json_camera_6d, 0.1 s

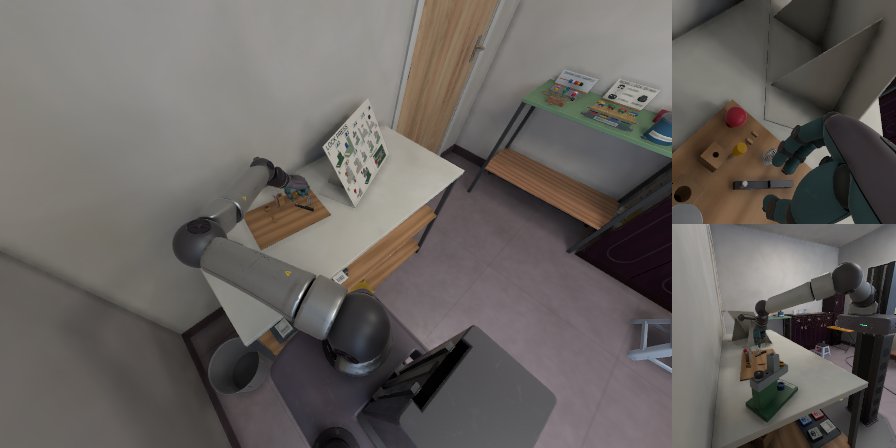R -157 -113 988, 0 60 80, 76 -51 39, 28, tips 15 25 125, 24 68 125, 7 68 126, -10 40 66, -21 39 60. Base. Camera 805, 0 -60 -80
{"arm": {"position": [-0.157, -0.113, 0.988], "rotation": [-0.645, -0.608, 0.463, 0.765, -0.514, 0.388], "gripper": 0.028, "thumb": [0.015, 0.025, 0.125], "index": [0.024, 0.068, 0.125], "middle": [0.007, 0.068, 0.126], "ring": [-0.010, 0.040, 0.066], "little": [-0.021, 0.039, 0.060]}, "base": [0.000, 0.000, 0.000]}

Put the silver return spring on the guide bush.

{"arm": {"position": [-0.124, -0.125, 1.018], "rotation": [-0.583, -0.654, 0.483, 0.813, -0.464, 0.352], "gripper": 0.028, "thumb": [0.015, 0.025, 0.125], "index": [0.024, 0.068, 0.125], "middle": [0.007, 0.069, 0.126], "ring": [-0.010, 0.040, 0.066], "little": [-0.021, 0.039, 0.060]}, "base": [0.000, 0.000, 0.000]}
